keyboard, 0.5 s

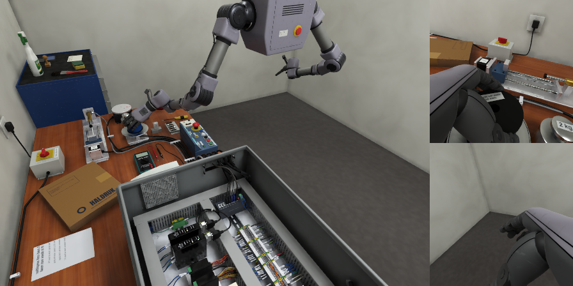R 509 665 1815, -46 70 54, 77 1 64, 96, tips 15 -12 123, 26 105 124, 5 106 125, -16 106 122, -40 102 103. L -470 717 1206, -58 73 36, 53 1 85, 73, tips 15 -10 124, 25 -98 126, 5 -98 125, -15 -97 122, -38 -93 108. Base. Camera 803, 0 59 81, 100 0 0

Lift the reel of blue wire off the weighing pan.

L> a1 r56 w1 x18
